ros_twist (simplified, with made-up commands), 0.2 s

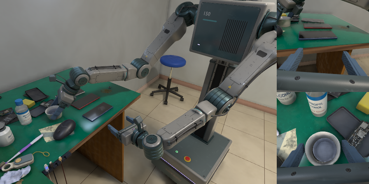R 841 -404 29, 59 -25 -77, -37 -93 1, 82. L 669 -138 26, -10 -98 -17, -99 10 0, 86. Camera 1037 292 533, -64 -57 -52, -69 72 5

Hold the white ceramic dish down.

right_twist: {linear: {x: 0.000, y: 0.000, z: 0.000}, angular: {x: 0.00, y: 0.00, z: 0.00}}
right_gripper: {position: 0.078}
left_twist: {linear: {x: 0.000, y: 0.000, z: 0.000}, angular: {x: 0.00, y: 0.00, z: 0.00}}
left_gripper: {position: 0.086}
